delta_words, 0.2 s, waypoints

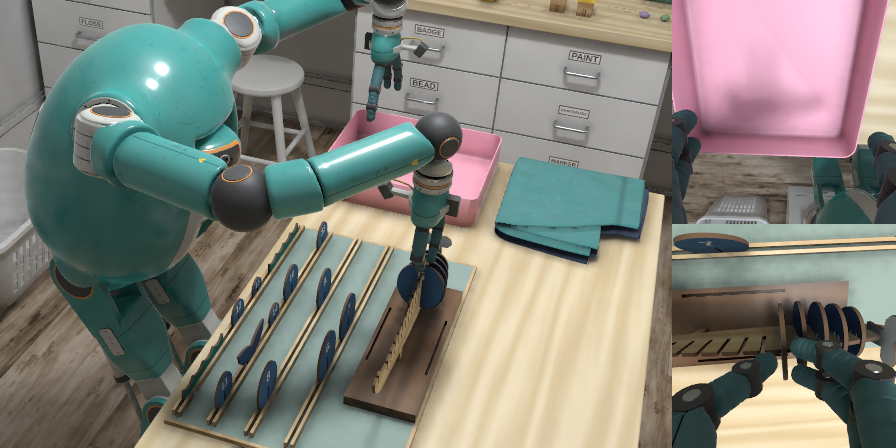R 176 908 1233, 0 100 7, 32 -6 94, 10, tips 0 -14 145, 12 13 147, -12 13 146. L 128 873 1727, 1 100 0, -34 0 -94, 126, tips 0 75 145, 12 -74 147, -12 -74 147. Base. Camera 1062, 2 57 82, 100 -4 0

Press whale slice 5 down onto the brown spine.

R left 5 up 8 near 3 open 3t500499500i500501500m500501500 L right 0 B500500500
